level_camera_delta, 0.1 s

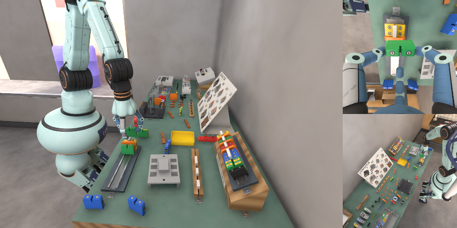R -171 367 584, 2 100 4, 86 1 -51, 56, tips 0 -37 147, 34 20 147, -27 16 146. Base. Camera 1328, 1 44 90, 100 -1 0

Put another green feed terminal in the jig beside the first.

R483534473499500501470t500515496i482486494m513493495 B500500500
